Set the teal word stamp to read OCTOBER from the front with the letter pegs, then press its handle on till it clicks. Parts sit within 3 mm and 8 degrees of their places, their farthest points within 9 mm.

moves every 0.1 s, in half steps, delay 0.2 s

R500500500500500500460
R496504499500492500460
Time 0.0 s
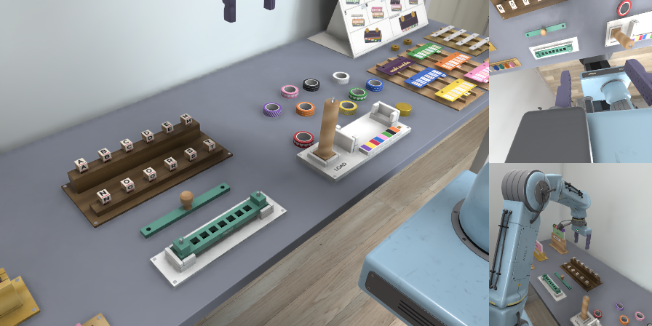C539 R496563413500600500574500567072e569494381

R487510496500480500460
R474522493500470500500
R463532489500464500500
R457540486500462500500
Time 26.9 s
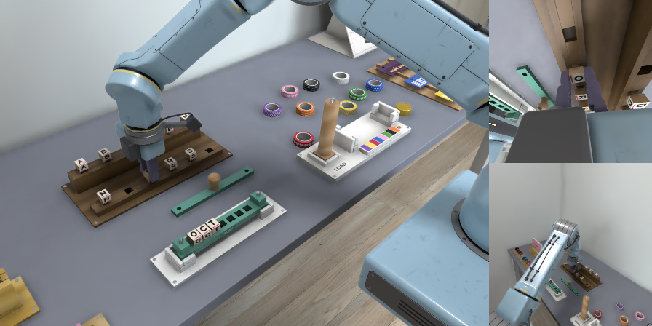C539 R458637406500600500433500574019e524539401

R504460497
R519448484
R540450466
R559462446
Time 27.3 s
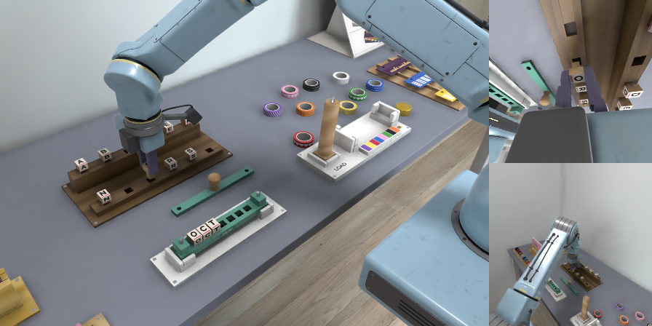C539 R460630405500600500433500574019e527533400

R573478433
R580490428
R582496428
R580502430
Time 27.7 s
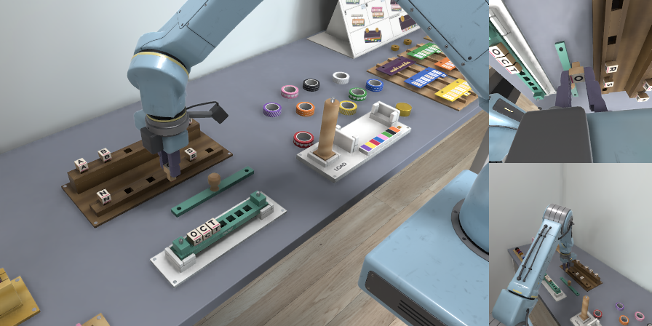C539 R475624391500600500433500574019e536519393

R575508433
R559512448
R542516464
R521520482
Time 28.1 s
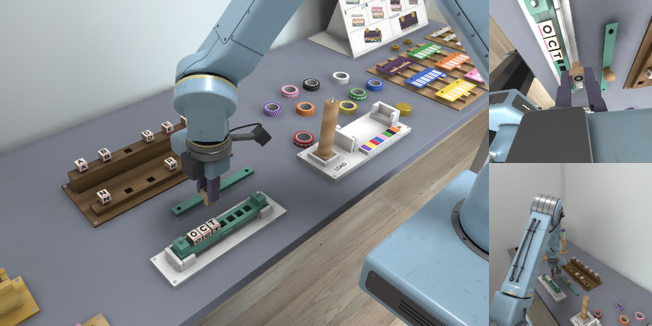C539 R490626378500600500433500574019e541512387

R505522493
R500516500
hold
R500500500
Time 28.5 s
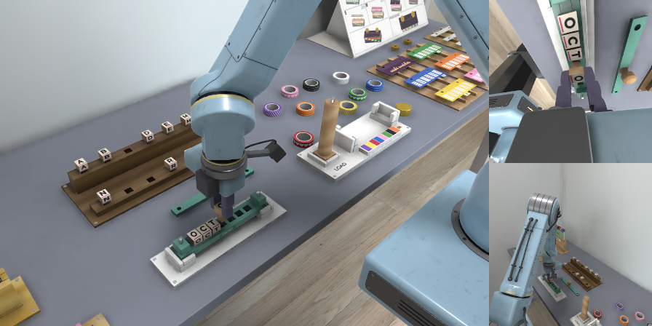C539 R494630375500600500433500574019e540512384

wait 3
R498502500
R498506500
R498508500
R500508500
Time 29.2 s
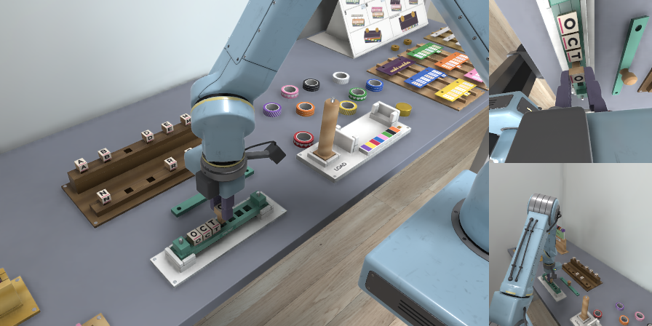C539 R494630375500600500433500574019e540512384

R500510500
R500512500
R500512500
R500512500
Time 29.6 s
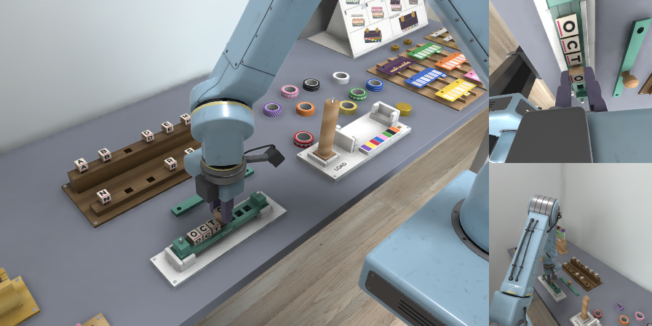C539 R494632375500600500433500574019e538514384

R500512500
R500510500
R500510500
hold
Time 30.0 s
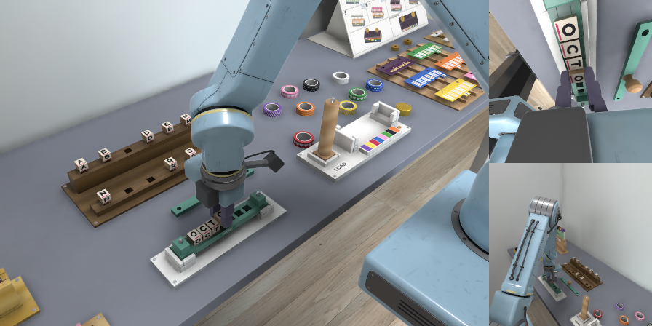C539 R494635375500600500433500574019e537515384

R500502500
hold
hold
R500500500500500500510
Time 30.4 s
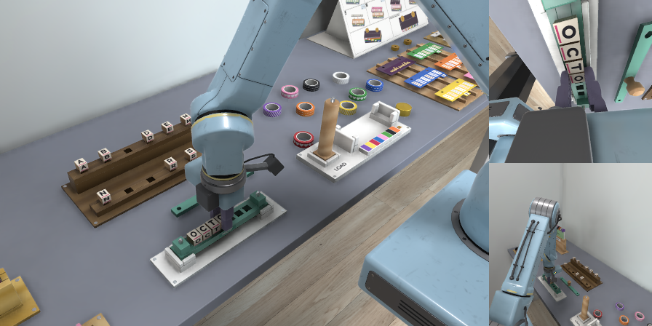C539 R494636375500600500433500574019e536516383

hold
hold
hold
hold
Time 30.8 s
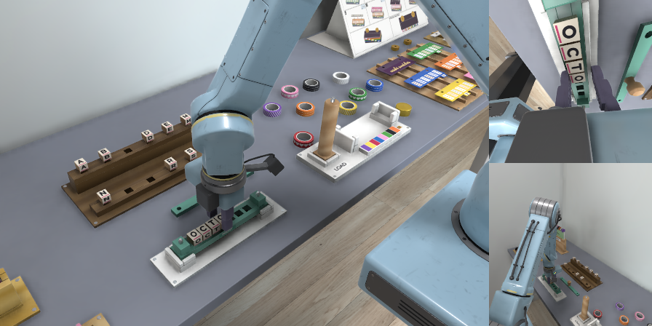C539 R494636375500600500433500574029e536516383

hold
R500484500
R498466500
R482452512
R458446528e516488509
R437456544e499506516
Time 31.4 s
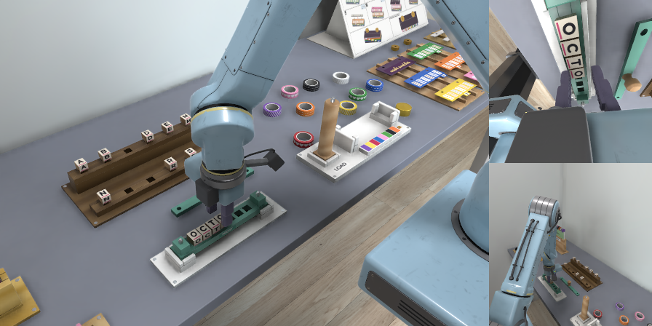C539 R494633375500600500433500574029e538514384

R422474551e480526526
R415490557e467540531
R413498559e461550530
R411500559e457556529
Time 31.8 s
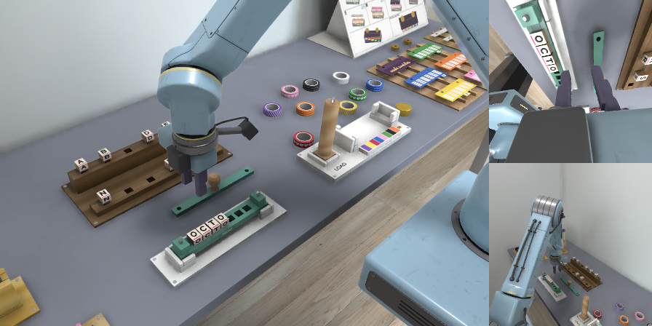C539 R480623383500600500433500574029e538515388

R411502559e456562527
R413500559e455568523
R415502557e455574519
R422502551e456576516
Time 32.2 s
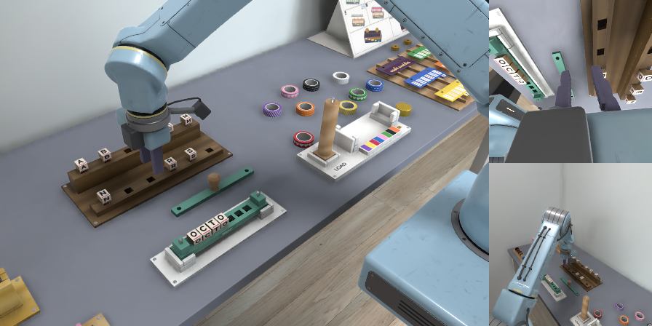C539 R459623398500600500433501574029e527531395

R431504544e459578512
R438506538
R447508532
R464510525
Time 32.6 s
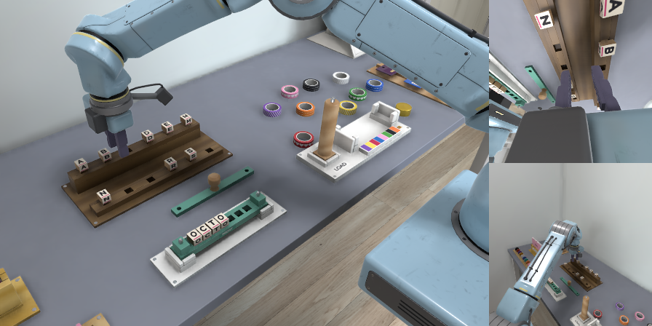C539 R444623408501600500433501574029e520544398

R484510513
R496508503
hold
hold
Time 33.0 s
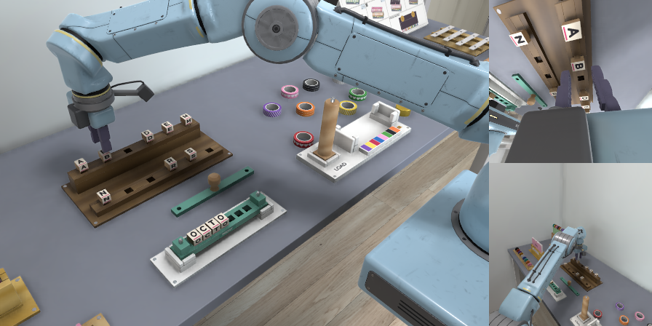C539 R436626413500600500433500574029e514558398

hold
hold
hold
R500510500502502500500
R500520500
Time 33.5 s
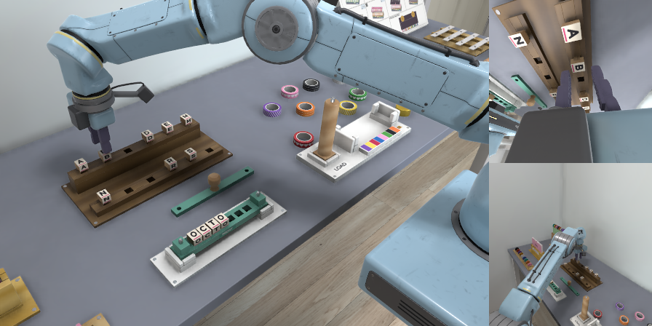C539 R436626413500600500433500574029e514557398

R500524500500500500500
R498520500
R498514502
R498508502500500500471
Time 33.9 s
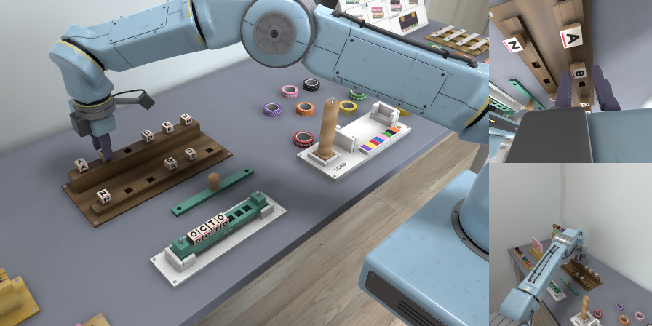C539 R436630413500600500434500575029e514560398

R498502502
hold
hold
hold
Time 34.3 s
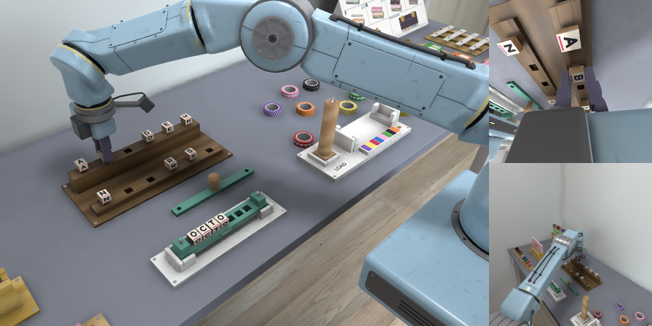C539 R435631413500600500434500575020e513561398

R500480500
R504462497
R522462488
R544476475
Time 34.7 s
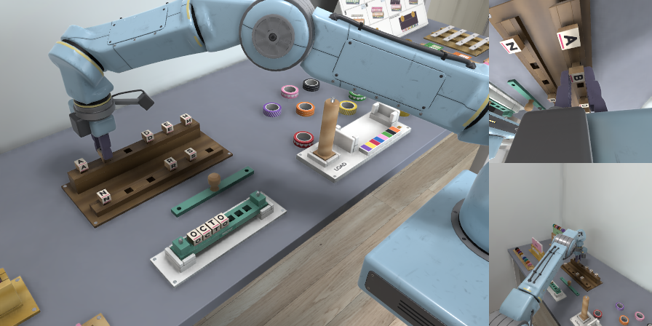C539 R436627413500600500434500575019e514558398

R561484466
R570490460
R579496455
R586498449
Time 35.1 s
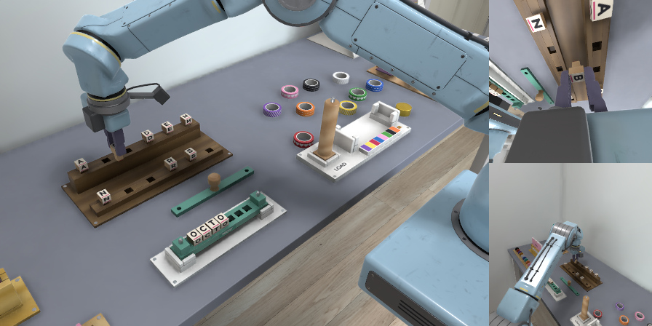C539 R448623406500600501434499575019e522539397

R594500446
R596500445
R596500445
R595500443
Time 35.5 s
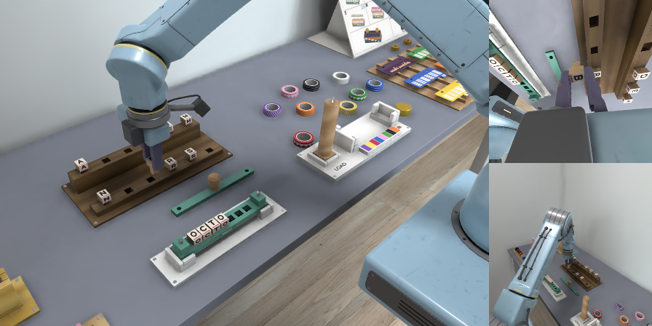C539 R465623396499600501434499575019e530526395

R594504446
R590508449
R577512455
R558518465
